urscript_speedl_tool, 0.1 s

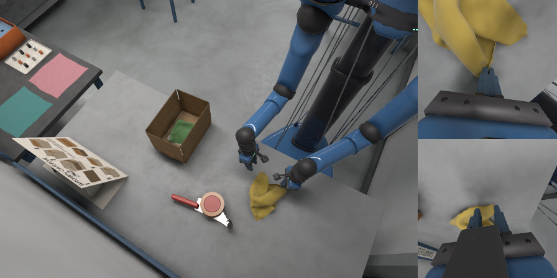R 142 1157 414, 20 96 -19, 53 6 85, 30. L 290 1204 331, -18 98 -2, 8 4 100, 2. Base. Camera 1239, -4 90 43, 100 5 0

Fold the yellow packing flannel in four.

speedl(in_tool([-0.040, 0.003, 0.035, -0.03, 0.05, 0.00]), a=5) # right
rq_move(173) # right
speedl(in_tool([-0.073, -0.023, -0.020, -0.18, 0.01, 0.40]), a=5) # left
rq_move(255) # left
set_base([0.000, 0.000, 0.00])
